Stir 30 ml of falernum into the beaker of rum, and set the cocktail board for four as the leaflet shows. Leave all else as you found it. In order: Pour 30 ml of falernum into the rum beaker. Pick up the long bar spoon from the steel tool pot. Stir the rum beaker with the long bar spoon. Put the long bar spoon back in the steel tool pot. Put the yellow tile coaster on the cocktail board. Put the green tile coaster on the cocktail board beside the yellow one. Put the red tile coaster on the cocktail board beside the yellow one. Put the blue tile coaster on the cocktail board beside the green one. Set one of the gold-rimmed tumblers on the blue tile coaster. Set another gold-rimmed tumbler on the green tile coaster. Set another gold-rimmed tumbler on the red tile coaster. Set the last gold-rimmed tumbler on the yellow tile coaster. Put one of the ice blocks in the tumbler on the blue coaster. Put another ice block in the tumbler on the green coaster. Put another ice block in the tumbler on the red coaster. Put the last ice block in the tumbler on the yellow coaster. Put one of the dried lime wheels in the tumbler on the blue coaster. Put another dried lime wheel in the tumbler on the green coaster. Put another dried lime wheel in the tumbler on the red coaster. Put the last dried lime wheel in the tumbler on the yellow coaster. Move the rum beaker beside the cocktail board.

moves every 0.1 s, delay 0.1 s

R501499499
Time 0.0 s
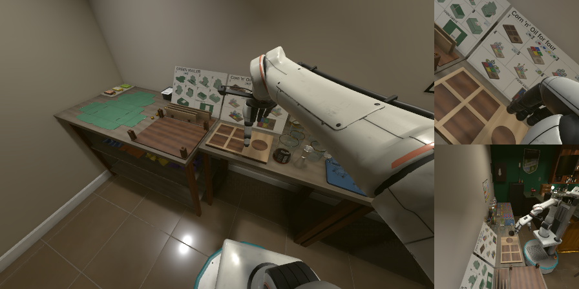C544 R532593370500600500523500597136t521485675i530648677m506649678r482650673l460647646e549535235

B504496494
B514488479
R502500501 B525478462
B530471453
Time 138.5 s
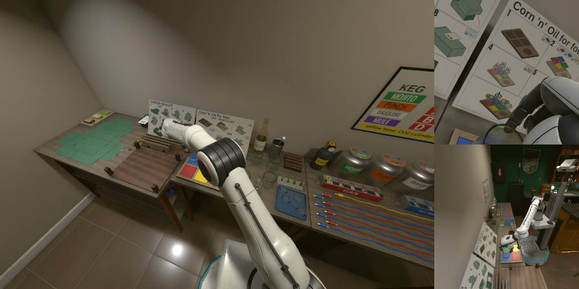C544 R461671418500600500556500583045t522521677i522610678m509564589r486561579l469560572e504572310

R501508499
R501518499
R501521499
R501514500
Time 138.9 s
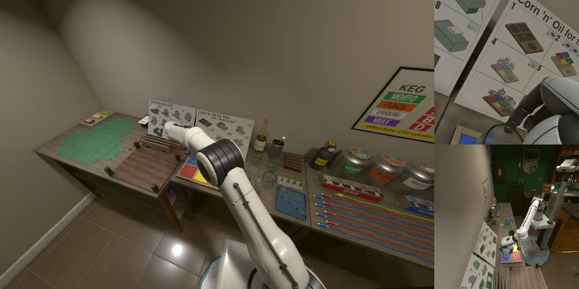C544 R461677418501600500556500583045t522521677i522610678m509564589r486561579l469560572e503574310

R501507499
hold
hold
hold
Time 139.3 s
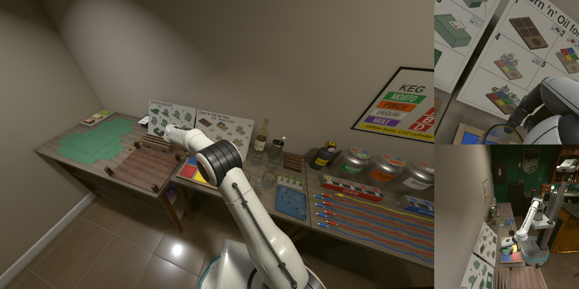C544 R461680419500600500556500583045t522521677i521610678m509564589r486561579l469560572e503575311

Rt500514498i501487498
Rt501500500i500499500
Rt500499500i500501500
Rt500498500i500501500
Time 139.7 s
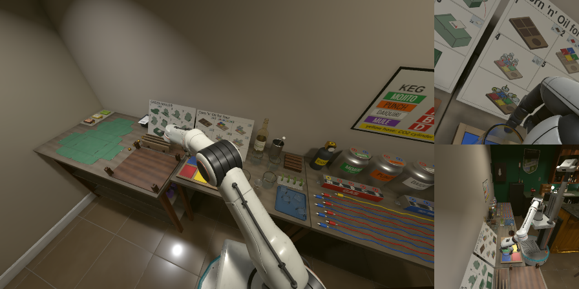C544 R461680419500600500556500583047t522519677i521612678m509564589r486561579l469560572e503575311

Rt500498500i500502500
Rt500498500i500502500
Rt500493500i500508500m500498506r500498505l501497503
Ri500508500m500497510l500498504
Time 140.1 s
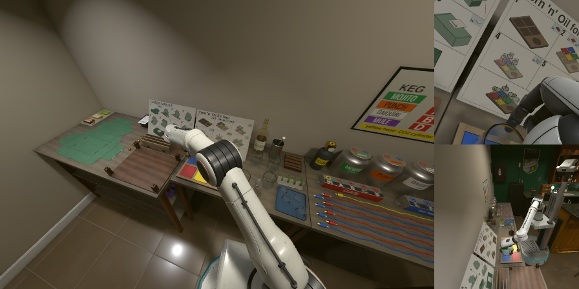C544 R461680418500600500556500583051t522517677i521614678m509564589r486561579l469560572e503575311

Ri500506500m500497511r500497510l501497508
Rm500500509r500499506l500500505
R501494499t499500500m500500506r500500505l501499503
R501486499m500501504r500500503l500500502
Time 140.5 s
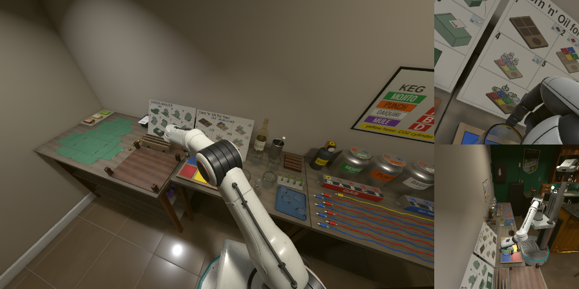C544 R461680418500600500556500583059t522511677i521621678m509562602r486558589l469557580e503575311

R502474499r500500503l500500502
R505462499500502501500m500500502r500500503l500500502
R519461499500506502500r500499502l501500502
R541473500499511502500r500499502l501500502
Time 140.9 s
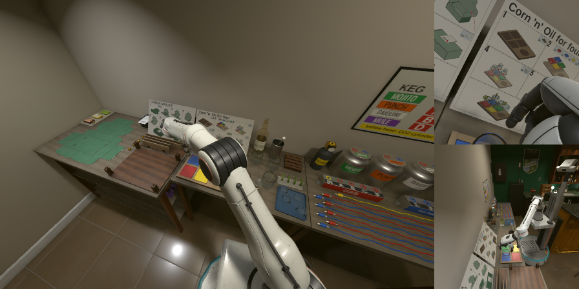C544 R462667419499600500558500581059t521511677i521621678m509562605r486558592l469556582e505571309

R557487500498514501500l501500502
R563496501498514500500l501499502
R562501500498514499500
R563503500498514499500
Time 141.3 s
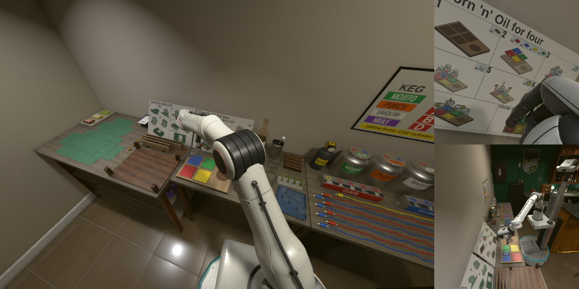C544 R486663419497600499573503568059t521512677i521621678m509562606r486557594l470556585e514564308

R562504500498513499500
R563505500498513499500
R563505499499513498500
R562505498499513498500
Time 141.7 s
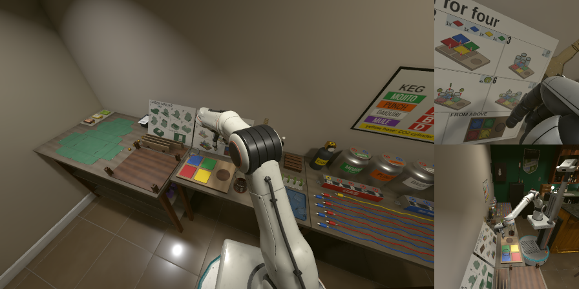C544 R512665420497600497585504552059t521512677i521621678m509562606r486557594l470555585e523561310

R562504498500512498500
R563504499500512498500
R562504499501512498500
R562505498501511498500
